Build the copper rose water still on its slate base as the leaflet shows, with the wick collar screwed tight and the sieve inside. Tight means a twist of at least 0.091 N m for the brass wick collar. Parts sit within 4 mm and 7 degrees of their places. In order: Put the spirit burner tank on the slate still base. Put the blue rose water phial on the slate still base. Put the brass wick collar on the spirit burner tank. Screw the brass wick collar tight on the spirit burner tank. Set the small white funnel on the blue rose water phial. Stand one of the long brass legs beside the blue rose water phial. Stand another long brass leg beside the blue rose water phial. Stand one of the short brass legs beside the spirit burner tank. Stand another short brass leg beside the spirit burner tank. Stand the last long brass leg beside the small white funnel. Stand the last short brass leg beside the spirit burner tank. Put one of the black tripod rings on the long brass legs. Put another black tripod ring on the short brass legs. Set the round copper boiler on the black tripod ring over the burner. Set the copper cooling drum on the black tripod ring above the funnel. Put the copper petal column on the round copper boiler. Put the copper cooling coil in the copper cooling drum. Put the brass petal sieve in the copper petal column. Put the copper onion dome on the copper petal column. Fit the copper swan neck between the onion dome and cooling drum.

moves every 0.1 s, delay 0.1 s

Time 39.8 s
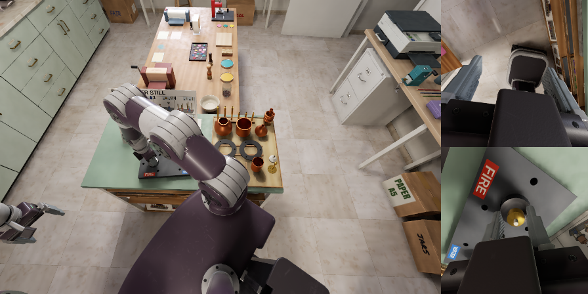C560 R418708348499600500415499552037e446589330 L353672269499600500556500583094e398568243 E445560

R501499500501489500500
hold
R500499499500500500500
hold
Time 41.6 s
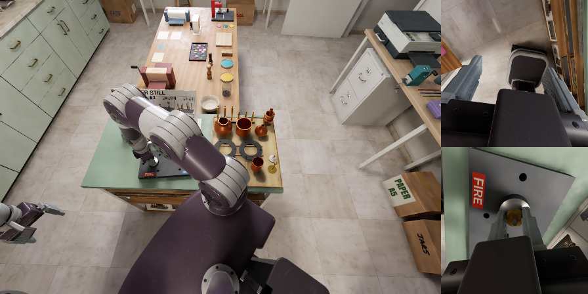C560 R417708349499600500469500595025e445589330 L353672269499600500556500583094e398568243 E445560

R501501499500553500500
R501501499500553500500
R501501499499553501500
R502501499499553501500
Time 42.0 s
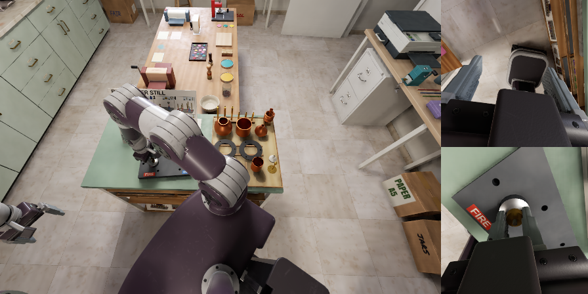C560 R417708349499600501537500593025e445589330 L353672269499600500556500583094e398568243 E445560

R501501499499552500500
R501502499499553500500
R501501499500552500500
R501501499499553500500
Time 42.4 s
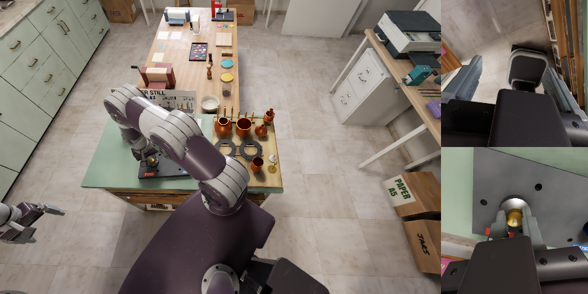C560 R417708349499600501592500540025e445589330 L353672269499600500556500583094e397568243 E445560

R501501499499552501500
R501501499500553501500
R501501499500553500500
R501501499499553500500
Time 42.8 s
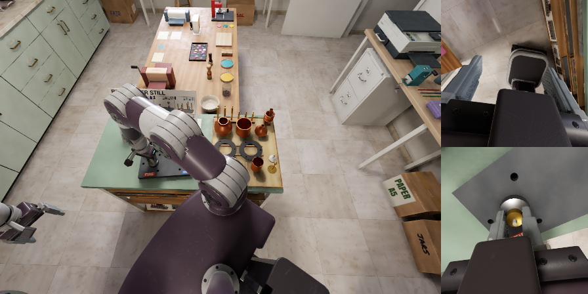C560 R417708349499600501593501464025e445589330 L353672269499600500556500583094e398568243 E445560

R501501499500553501500
R501501499500553500500
R501501499499552500500
R501501499500552501500
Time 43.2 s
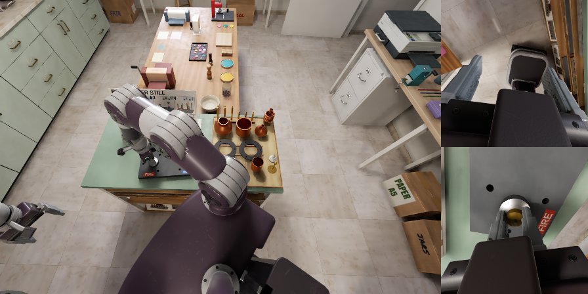C560 R417708349499600500540500408025e445589330 L353672269499600500556500583094e397568243 E445560

R501501499500552500500
R501501499499549500500
R501501499500531500500
R501500499500511500515
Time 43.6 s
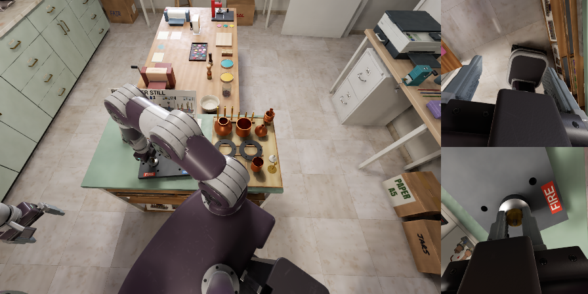C560 R417708349499600500469500405025e446589330 L353672269499600500556500583094e398568243 E445560

R501500499500502500512
hold
hold
R501499499500499500500
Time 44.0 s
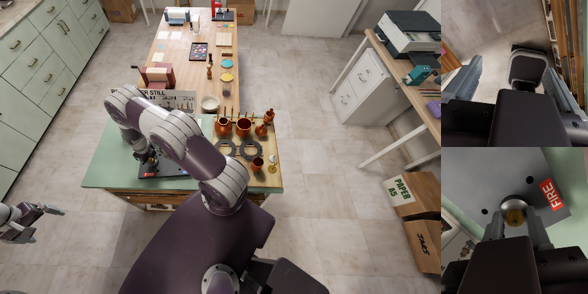C560 R418708348499600501465500406037e446589330 L353672269499600500556500583094e398568243 E445560

R501497500500492500500
R501496500500483500500
R501497499500467500500
R501499499500452500500
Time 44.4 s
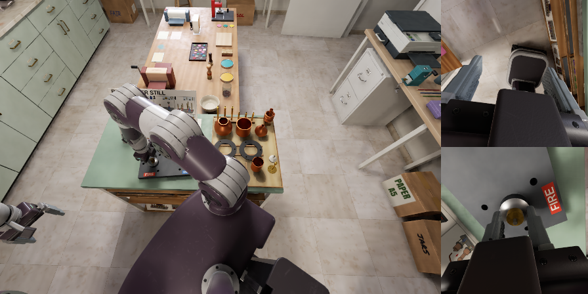C560 R418708349499600500484500401037e446589330 L353672269499600500556500583094e398568243 E445560

R501499500500446500500
R501499500500445500500
R501499499500445500500
R501499499500445500500
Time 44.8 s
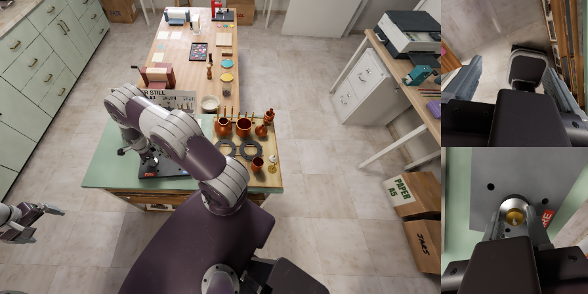C560 R418708349499600500560501420037e446588330 L353672269499600500556500583094e398568243 E445560

R501499500500445501500
R500499500500445501500
R501499500501446500500
R501499499501445500500
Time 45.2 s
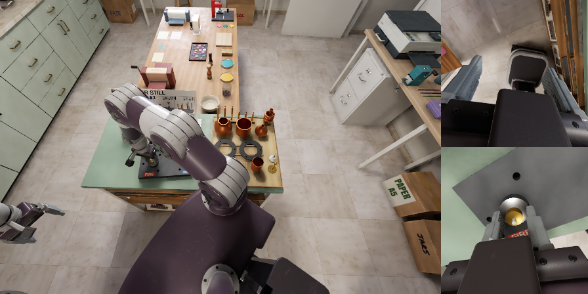C560 R418708349499600500600501500037e446588330 L353672269499600500556500583094e398568243 E445560

R501499499500444500500
R501499499500446500500
R501500500501446500500
R501499500501446500500
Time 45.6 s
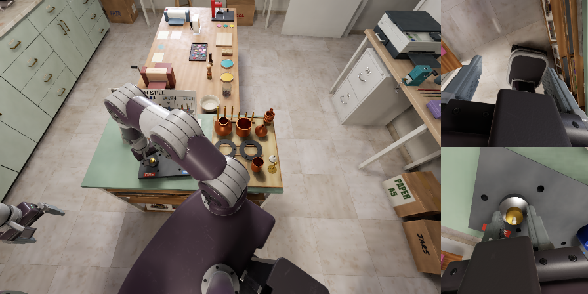C560 R418708348499600500574501567037e446588330 L353672269499600500556500583094e398568243 E445560

R501499499500445500500
R501499499500445500500
R501500500501445500500
R500499500501445500500
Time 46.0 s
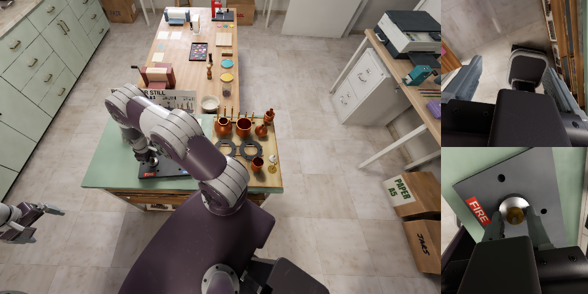C560 R418708348499600500501500600037e446589330 L353672269499600500556500583094e398568243 E445560

R500499499501445500500
R501499499501445500500
R501499500500445500500
R501499500500449500500
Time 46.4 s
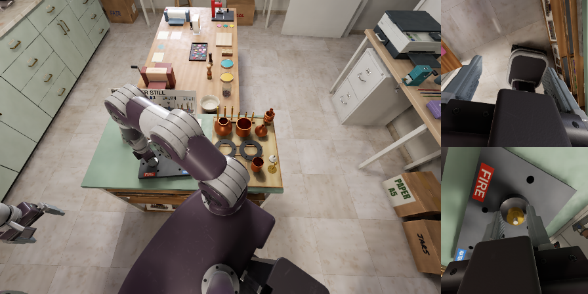C560 R418708348499600500427499568037e446589329 L353672269500600500556500583094e398568243 E445560

R501499500501468500500
hold
R501499499500499500500
hold
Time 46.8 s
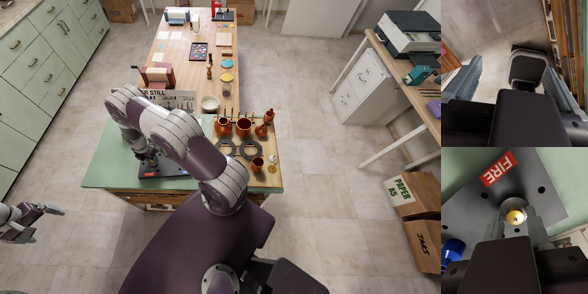C560 R418708349499600501406499535037e446589329 L353672269499600500556500583094e398568243 E445560

hold
R501499499500500500464
hold
hold
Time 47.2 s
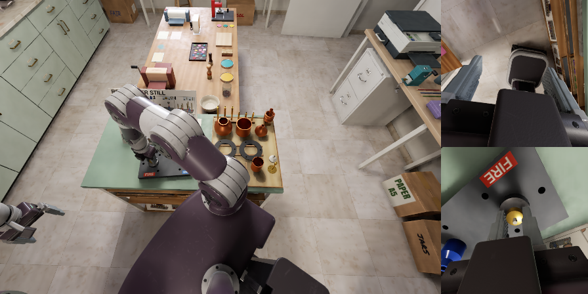C560 R418708348499600500406499535024e446589329 L353672269499600500556500583094e398568243 E445560

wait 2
R501501500
R501502500500504500500
R501502500500522501500
R501502500500541501500
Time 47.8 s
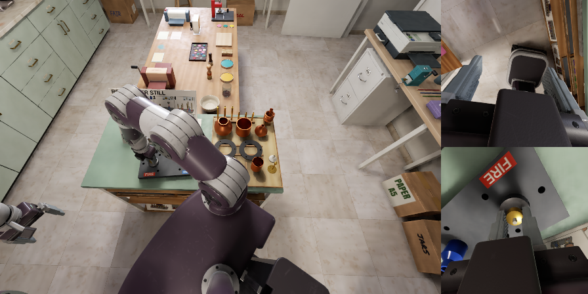C560 R417708349499600500409499541025e446589330 L353672269499600501556500583094e398568243 E445560

R501502500500550500500
R501502500500552500500
R501502500499552500500
R501502500499553500500
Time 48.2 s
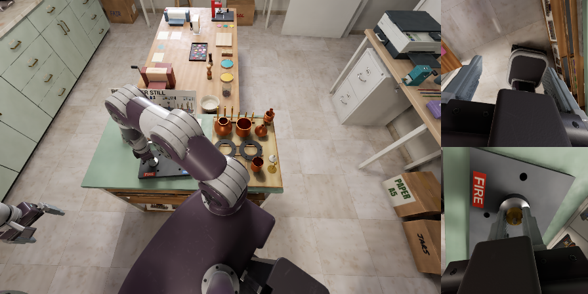C560 R417708349499600501460499592025e446589330 L353672269499600501556500583094e397569243 E445560

R501502499500552500500
R501502499500552500500
R501502500499552500500
R501502500499552501500
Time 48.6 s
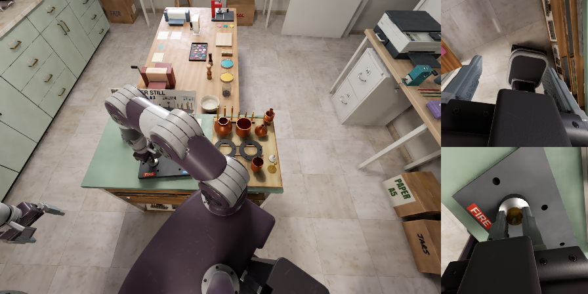C560 R417708349499600501536500593025e446589329 L353672269499600500556500583094e397569243 E445560

R501502499500553501500
R501502499499553500500
R501502499499552500500
R501502499499550500500
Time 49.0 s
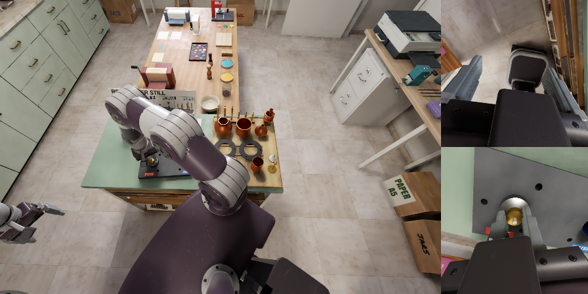C560 R417708349499600500591500541025e446589329 L353672269499600500556500583094e397569243 E445560

R500503499500539500500
R498504500500528501500
R498505500500533501500
R499504501499543501500
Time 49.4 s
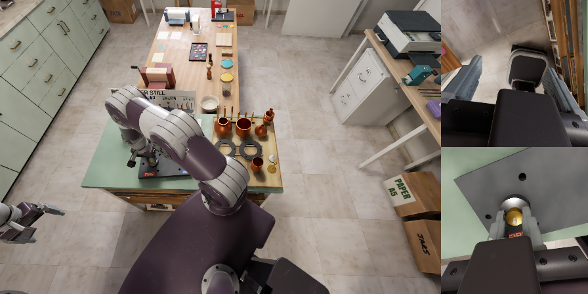C560 R417708349499600500599501487025e445590330 L353672269499600501556500583094e397569243 E445560

R500504501500548501500
R500504502500549500500
R501504502500549500500
R501504502500549501500
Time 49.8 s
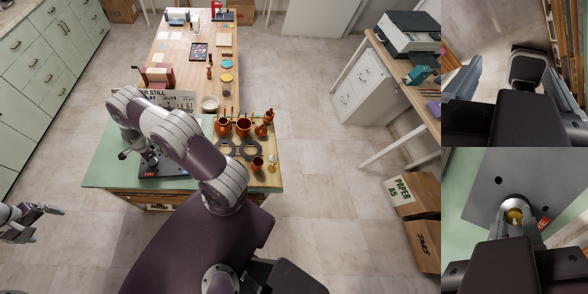C560 R417708349500600500567500425025e446590330 L353672269499600501556500583094e397569244 E445560

R502504502500550501500
R502503502500550500500
R503503502500549500500
R503503502501546500500
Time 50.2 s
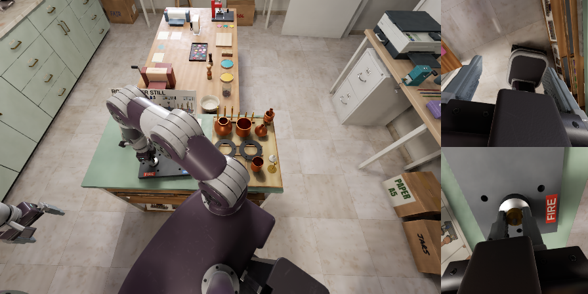C560 R417708349499600499500499400025e446590331 L353672269500600501556500583094e397569244 E445560

R504503502501530499500
hold
hold
R503503502500501500500
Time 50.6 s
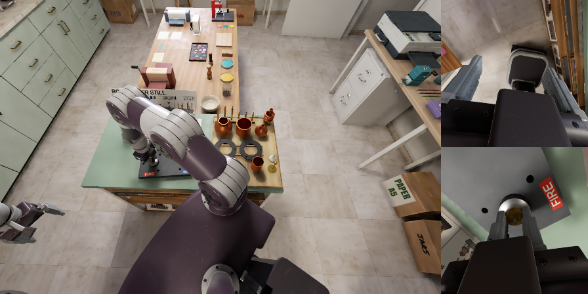C560 R417708350499600500466500406025e447590331 L353672269500600501556500583094e398569244 E445560

hold
hold
R503502500
R502500499501501500514
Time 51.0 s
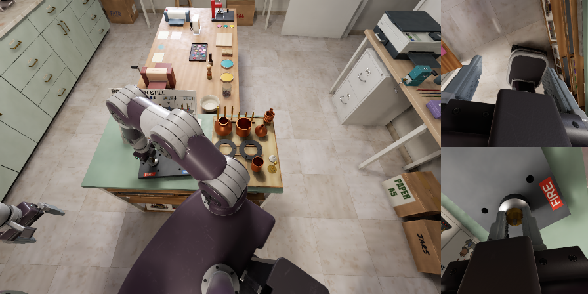C560 R417708349499600500466499406025e447590331 L353672269500600501556500583094e398568244 E445560

R502500499500501500511
hold
hold
hold
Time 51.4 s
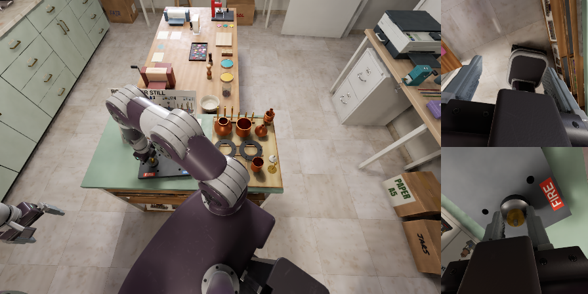C560 R418708348499600500465499406036e446589329 L353672269499600500556500583094e398568243 E445560

hold
hold
hold
R502485499
R505472499500499500500
